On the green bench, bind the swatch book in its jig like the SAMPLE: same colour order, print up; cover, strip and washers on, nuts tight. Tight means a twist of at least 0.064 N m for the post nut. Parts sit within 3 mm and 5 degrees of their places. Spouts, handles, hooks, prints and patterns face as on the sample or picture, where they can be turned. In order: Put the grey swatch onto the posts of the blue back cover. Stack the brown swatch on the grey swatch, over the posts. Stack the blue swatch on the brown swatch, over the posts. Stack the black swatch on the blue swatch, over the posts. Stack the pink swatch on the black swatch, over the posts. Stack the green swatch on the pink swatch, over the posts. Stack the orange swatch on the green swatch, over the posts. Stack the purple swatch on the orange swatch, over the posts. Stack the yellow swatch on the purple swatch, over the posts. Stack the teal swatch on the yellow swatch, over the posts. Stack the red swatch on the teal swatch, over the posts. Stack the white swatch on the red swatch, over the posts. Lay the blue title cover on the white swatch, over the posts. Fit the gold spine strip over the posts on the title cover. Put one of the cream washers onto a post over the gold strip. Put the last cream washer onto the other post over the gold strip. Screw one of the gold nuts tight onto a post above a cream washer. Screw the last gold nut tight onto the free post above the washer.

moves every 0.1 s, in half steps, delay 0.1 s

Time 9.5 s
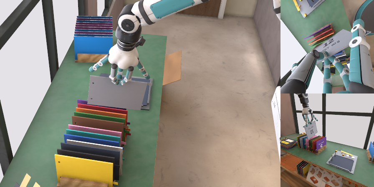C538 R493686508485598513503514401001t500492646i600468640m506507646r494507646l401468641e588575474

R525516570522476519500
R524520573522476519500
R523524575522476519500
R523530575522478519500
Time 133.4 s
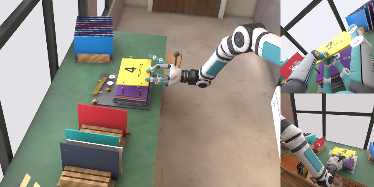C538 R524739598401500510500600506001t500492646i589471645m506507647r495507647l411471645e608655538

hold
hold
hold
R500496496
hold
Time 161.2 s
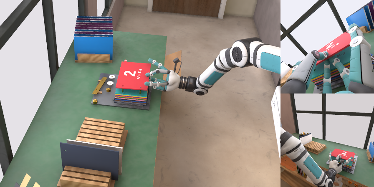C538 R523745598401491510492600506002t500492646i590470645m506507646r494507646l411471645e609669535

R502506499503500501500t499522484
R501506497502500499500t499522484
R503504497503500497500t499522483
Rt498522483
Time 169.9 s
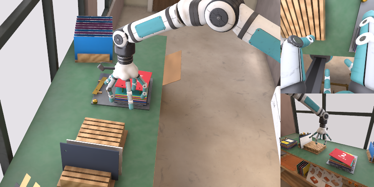C538 R500728542506599487589500545117t500433647i613464629m539554647r461554646l388463630e571615501

R548516601499538498500t500489500m507509500r493509500
R547516600499538498500t500490500m507509500r493509500
R547516595499538498500t500488500m507509500r493509500
R545516591499538498500m506509500r494508500
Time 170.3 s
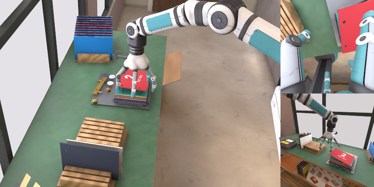C538 R510732564503599484598499518146t500419647i613464629m548565647r452565647l388463630e576623513

R539514581500534500500t500495501r496506500
R531514569502530499500t500496500
R522510554503526501500t500498500
R515508539503520501500
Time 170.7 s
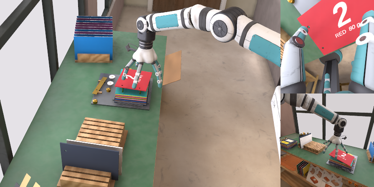C538 R518736582500599483600499492158t500411647i613464629m553573647r447573646l388463630e582636522

R507502525503514501500
R504502514501510502500
R502500505
hold
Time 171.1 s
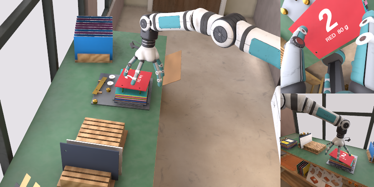C538 R519737587497599484598500482158t500410647i613464629m553573647r447573646l388463630e584642524

hold
hold
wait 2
R501496493
hold
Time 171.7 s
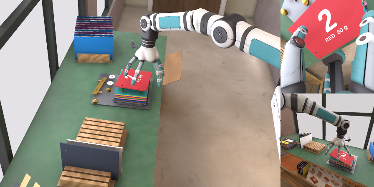C538 R519737587497599484598500482158t500410647i613464629m553573647r447573646l388463630e584643524

hold
hold
B502498500
B509492500
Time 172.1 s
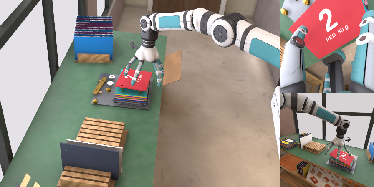C538 R519737587497599484598500483158t500410647i613464629m553573647r447573646l388463630e584642524

B519482500
B527475500
R498504505499500498500 B527474500
R501500502 B520482500
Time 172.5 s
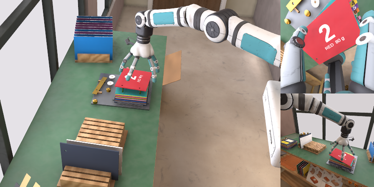C538 R512737596497599484598500482158t500410647i613464629m553573647r447573646l388463630e578642532

hold
hold
hold
hold
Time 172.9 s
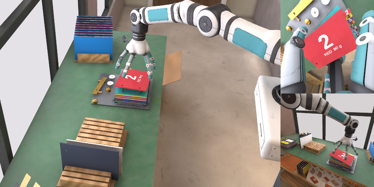C538 R509736600498599484598499483158t500410647i613464629m553573647r447573646l388463630e574640537

hold
hold
hold
hold
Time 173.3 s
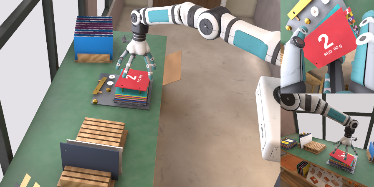C538 R509737600498599484598499483158t500410647i613464629m553573647r447573646l388463630e574642537

hold
hold
Rt500488494i503499496m506509495r494509495l496499496
Rt500485491m507509494r493509494
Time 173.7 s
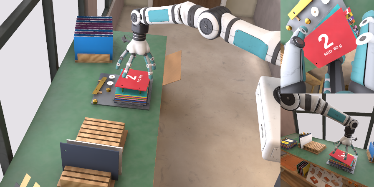C538 R509737600498599484598499483158t500410647i613464629m553573647r447573646l388463630e574642537

Ri501499498m506508494r494508494l496499496
Ri498500502m505506495r496506495l497499496
Rt500498499r497504497
Rl498499497
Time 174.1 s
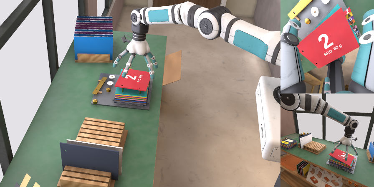C538 R509737600498599484598499483158t500395638i613463628m560583640r440583640l384462626e574642537

Rl496499495
Rl496499495
hold
hold
R503500497
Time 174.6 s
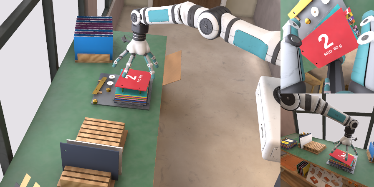C538 R509737600498599484598499483158t500395638i612463629m562585639r438585638l385463627e574642537

R503504497
R503508497
R502514495
R502520495
